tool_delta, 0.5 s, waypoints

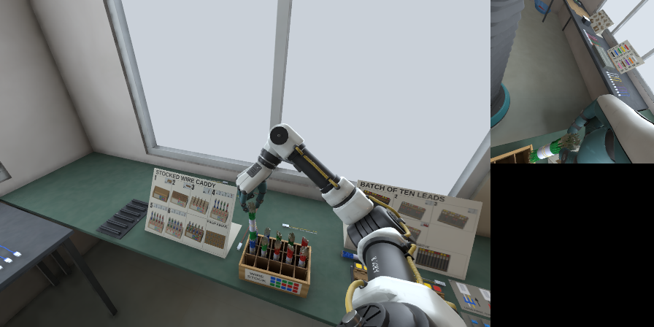R 18 441 472, 0 100 1, -88 0 -48, 10, tips 15 29 124, 15 63 125, 7 45 63, -11 43 56, -22 42 51. Base. Head -40 32. Camera 1574, 0 52 85, 100 0 0

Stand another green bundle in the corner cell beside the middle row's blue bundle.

R495499502500501500490t501518495i503483494m500500500r500500500l500500500 B500500500 E501500
